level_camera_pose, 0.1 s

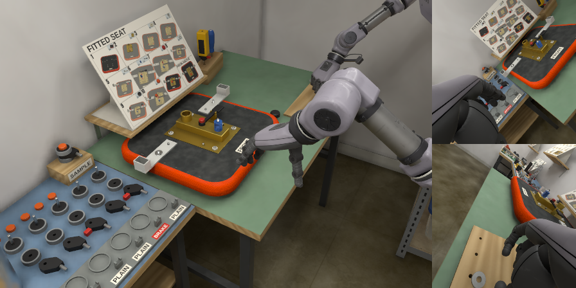R 395 840 1349, -3 100 -3, -76 -4 -65, 22, tips 15 21 108, 23 72 110, 5 43 74, -11 40 66, -27 38 59. L 108 568 633, -6 100 -6, 72 0 -69, 96, tips 15 12 123, 26 -105 124, 5 -106 125, -16 -106 122, -40 -102 103. Base. Camera 893, -2 62 79, 100 3 0
R599710587497600497424496435022t500500500i500500500m500500500r500500500l500500500 L527642408494600494572500431096t500500500i500500500m500500500r500500500l500500500 B500500500

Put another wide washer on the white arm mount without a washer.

R600711588498600497425497434022
